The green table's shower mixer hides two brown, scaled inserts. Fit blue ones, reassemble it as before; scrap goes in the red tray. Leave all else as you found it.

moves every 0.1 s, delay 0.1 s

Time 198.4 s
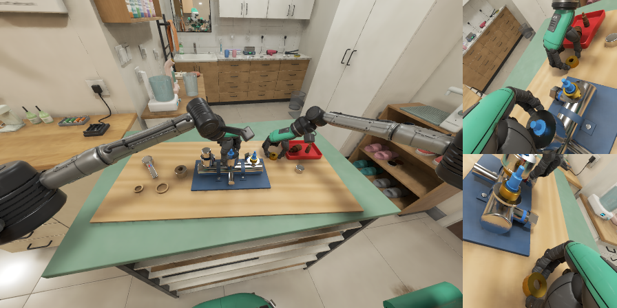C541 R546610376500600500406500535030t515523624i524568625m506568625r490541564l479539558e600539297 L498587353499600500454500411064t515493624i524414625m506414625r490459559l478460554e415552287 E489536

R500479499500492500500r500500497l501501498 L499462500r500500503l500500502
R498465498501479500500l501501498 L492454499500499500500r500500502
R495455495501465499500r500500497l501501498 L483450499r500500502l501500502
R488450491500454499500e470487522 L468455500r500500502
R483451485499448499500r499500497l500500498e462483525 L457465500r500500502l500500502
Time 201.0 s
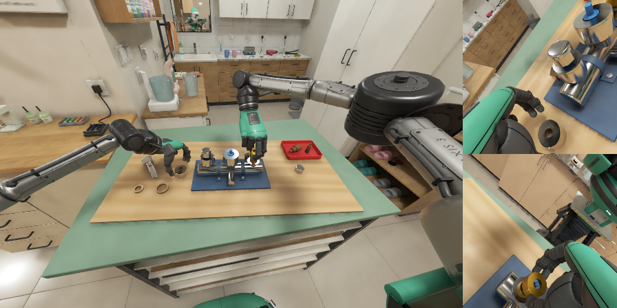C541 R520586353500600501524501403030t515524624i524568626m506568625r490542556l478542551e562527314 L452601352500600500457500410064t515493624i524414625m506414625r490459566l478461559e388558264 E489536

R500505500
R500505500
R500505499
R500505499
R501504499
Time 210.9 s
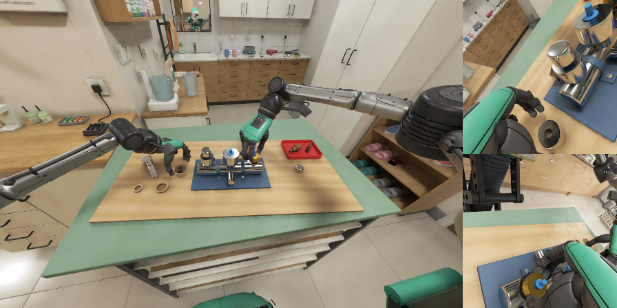C541 R520590353501600500414501449029t515524624i524568626m506568625r490540559l479540553e589529305 L452600352500600500457500410064t515493624i524414625m506414625r490459566l478461559e388557264 E489536

R501501500501560501500r500501498l500501498
R500501500500557501500r500501498e534489471
R500501500501550501500
R500501500501545501500
R500501499501542501500i498490497r499501499l500501499
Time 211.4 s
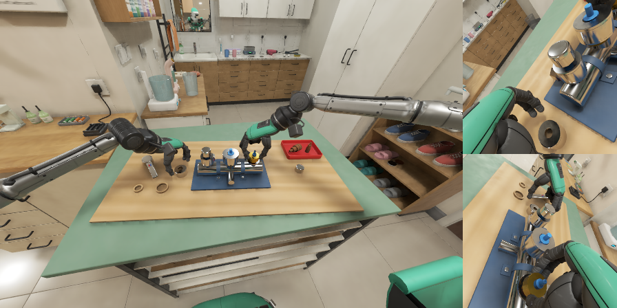C541 R520590354501600500407501538029t515524624i525568626m506568625r490541557l478541551e604524292 L452600352500600500457500410064t515493624i524414625m506414625r490459566l478461559e388557264 E489536

R500501499500541501500
R500501499500540500500e503501498
R499502499500542500500e499509504
R500501499500547500500
R500501500500552500500
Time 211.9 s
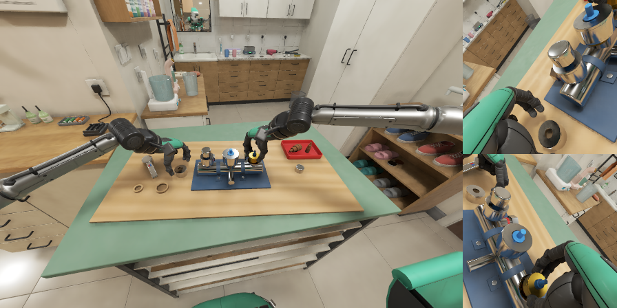C541 R520590353500600500449500586028t514525624i524568626m506568625r490542556l478542551e605524291 L452600352500600500457500410064t515493624i524414625m506414625r490459566l478461559e388557264 E489536

R499501500500557500500t505516496m500492497r500501500
R499501500501559499500e459492531
R500501500500560499500
R500501500500560499500e449494530
R499501500500561499500
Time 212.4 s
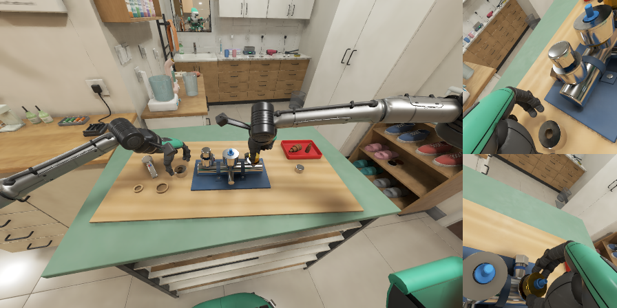C541 R520591354498600501552500586029t516525624i525568626m506568624r490543556l478542551e587522305 L452600352500600500457500410064t515493624i524414625m506414625r490459566l478461559e388557264 E489536

R499501500500561499500e450503522
R499501500499561500500e450493516
R500501500499556500500e455486510
R500500500499547499500e462486506
R500500500499534499500e474492503
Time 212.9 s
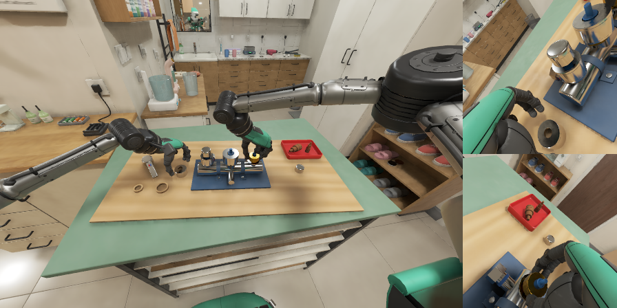C541 R520591353499600501599501514028t515525624i524568626m506568624r490543556l478542551e568519312 L452600352500600500457500410064t515493624i524414625m506414625r490459566l478461559e388557264 E489536

R500500500499518499500
hold
hold
R500500500500500500500m500494498
Rt504515496
Rt504516496
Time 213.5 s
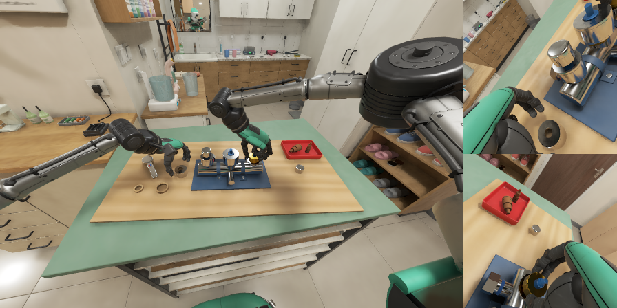C541 R520591353500600501600500491029t516524624i524568626m506568624r490543556l478542551e562518313 L452600352500600500457500410064t515493624i524414625m506414625r490459566l478461559e388557264 E489536

Rt503515497i498491498m500495499
Rt501506499i499496499m500498499
R500500500500499500500t499500500i500501500m500501500
R500500500500496500500t500499500m500501500
R500500500500493500500t500498500i500502500m500502500
R500500500499480500500t500498500i500502500m500502500
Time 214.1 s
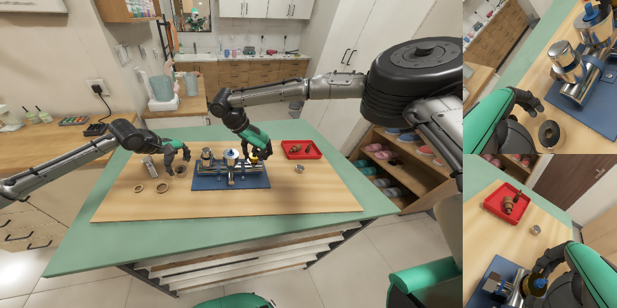C541 R520591353500600501600500494032t516523624i524570626m506570625r490543556l478542551e562517312 L452600352500600500457500410064t515493624i524414625m506414625r490459566l478461559e388557264 E489536

R500500500499465499500t500496500i500504500m500504500
R501500500500452499500t500497500i500503500e525487491
R501500500500446499500i500503500m500502500r500499502l500499502
R501500499500443500500r500499504l500499503e540490484
R501500499500442500500t499500500r500497505l501498506
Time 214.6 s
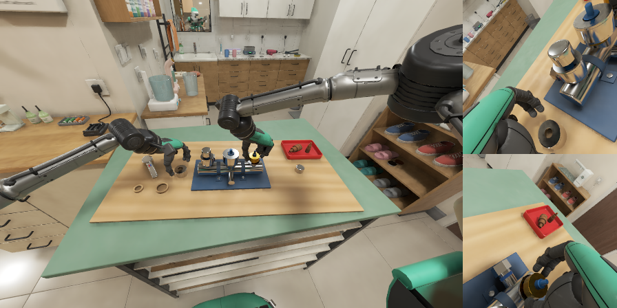C541 R520591354500600500580499560040t516519624i524574626m506574625r490542557l478541552e576512308 L452600352500600500457500410064t515493624i524414625m506414625r490459566l478461559e388557264 E489536

R500500499500442500500i499500500r500499506l501499504
R500500499500442499500r500500504
R500500500500442500500r500501503l500500502
R501500500500443500500r500500502
R501499500500447500500r500500502l500500502
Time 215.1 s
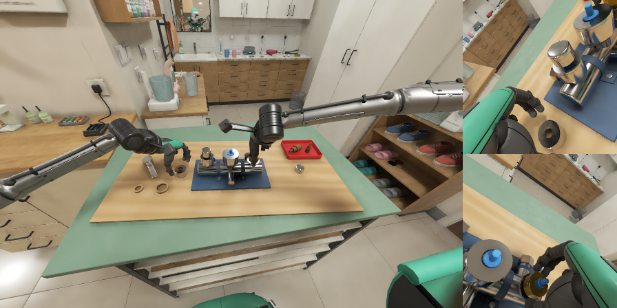C541 R520591353501600500492500600040t515519624i524574626m506574625r490541564l478540557e599517295 L452600352500600500457500410064t515493624i524414625m506414625r490459566l478461559e388557264 E489536

R501499500500452500500
R501499501499457501500r500499501
R501500502499459501500r500499501l501500501
R500499502500460501500
R500500502500460501500
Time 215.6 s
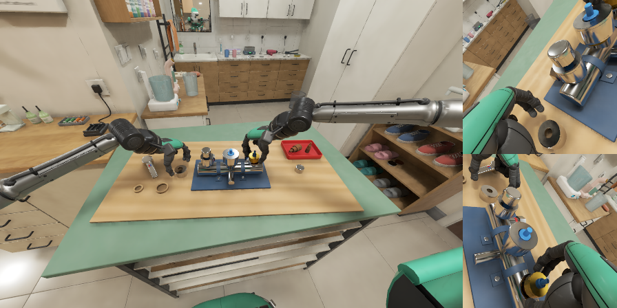C541 R520591353501600501423501564040t515519624i524574626m506574625r490540566l479540559e605522291 L452600352500600500457500410064t515493624i524414625m506414625r490459566l478461559e388557264 E489536

R500499501499458501500l500499501
R500500500499455500500
R499499500499450500500
R499500500500446499500e469509527
R499499500500443500500
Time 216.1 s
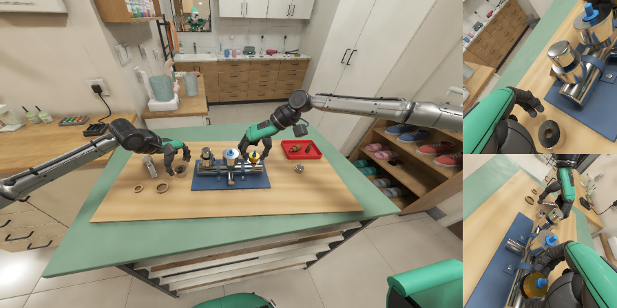C541 R520591353500600501400501491040t515519624i523574626m506574625r490540566l479539560e597528299 L452600352500600500457500410064t515493624i524414625m506414625r490459566l478461559e388557264 E489536

R499499500499442499500e453503530
R500499500499441499500
R500499500500441498500
R500500499500442498500e448501520
R500500499500442498500
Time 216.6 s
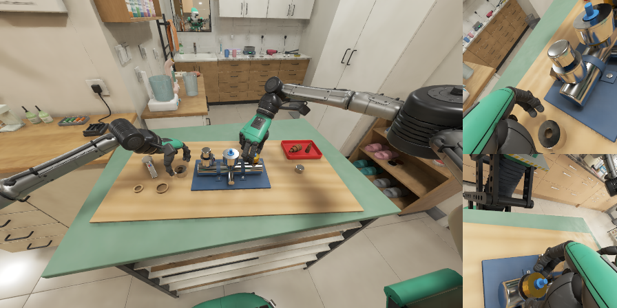C541 R520591353499600501453501411040t515519624i523574626m506574625r490540566l479539560e574530312 L452600352500600500457500410064t515493624i524414625m506414625r490459566l478461559e388557264 E489536

R500499500500448498500
R500499500500457497500e471497505
R500499500500472497500
R501499500500487498500
hold
